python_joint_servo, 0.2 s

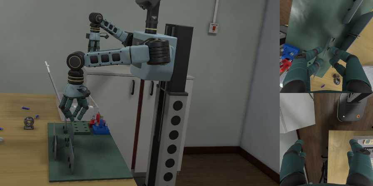R joints 112 109 -83 130 -77 115 114, 272 -419 272, 0 0 -100, 0 100 0, 112, tips 19 -66 131, 19 66 131, -19 66 131, -19 -66 131. L joints 111 70 -122 94 -83 77 46, 473 402 123, 0 -2 -100, 90 43 -1, 15, tips 19 16 131, 19 -16 131, -19 -16 131, -19 16 131. Torso joints 638. Base. Camera 623 1634 525, -31 -92 -23, -95 29 10
right.servo_j([1.955, 1.900, -1.453, 2.275, -1.340, 2.015, 1.991])
right.gripper.move(0.112)
right.move_thumb(0.019, -0.066, 0.131)
right.move_index(0.019, 0.066, 0.131)
right.move_middle(-0.019, 0.066, 0.131)
right.move_ring(-0.019, -0.066, 0.131)
left.servo_j([1.939, 1.227, -2.124, 1.634, -1.441, 1.350, 0.803])
left.gripper.move(0.015)
left.move_thumb(0.019, 0.016, 0.131)
left.move_index(0.019, -0.016, 0.131)
left.move_middle(-0.019, -0.016, 0.131)
left.move_ring(-0.019, 0.016, 0.131)
torso.move(0.638)
base.move(0.000, 0.000, 0.000)

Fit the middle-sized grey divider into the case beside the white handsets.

right.servo_j([1.955, 1.899, -1.453, 2.275, -1.340, 2.016, 1.991])
left.servo_j([1.916, 1.233, -2.137, 1.345, -1.400, 1.360, 0.272])
left.gripper.move(0.016)
